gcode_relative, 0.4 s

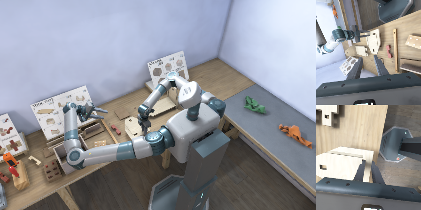R 436 94 930, 0 0 -100, -100 1 0, 23. L 567 349 1174, -3 -76 -64, 3 64 -76, 44. Base. Camera -495 649 2342, 57 -41 -71, -57 -82 3

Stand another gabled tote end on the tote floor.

T1 G91 G1 X7.2 Y-7.1 Z78.0 A1.1 B-1.0 C3.5 S0.1
